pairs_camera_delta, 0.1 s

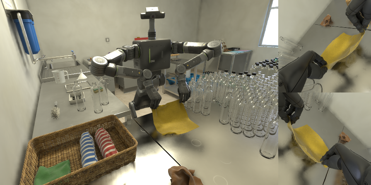R 111 95 1008, -2 89 46, 58 38 -72, 0, tips 13 46 125, 22 49 125, 1 51 127, -13 47 122, -28 49 110. L 303 60 1074, 3 88 47, -13 -46 88, 0, tips 15 -49 121, 22 -55 126, 4 -54 124, -12 -49 122, -27 -51 109. Base. Camera 604, -4 -92 -38

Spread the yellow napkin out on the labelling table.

R: position x=+1 y=-6 z=-5 thumb thumb_x=+7 thumb_y=+33 thumb_z=-17 index index_x=-3 index_y=-18 index_z=-8 middle middle_x=+4 middle_y=-12 middle_z=-6 ring ring_x=+0 ring_y=+0 ring_z=+0 little little_x=+0 little_y=+0 little_z=+0 | L: position x=+0 y=-6 z=-4 grip=+1 thumb thumb_x=+3 thumb_y=-20 thumb_z=-11 index index_x=-3 index_y=+18 index_z=-8 middle middle_x=+0 middle_y=+6 middle_z=-2 little little_x=+0 little_y=+0 little_z=+0 | base forward=+0 left=+0 turn_left=+0.0
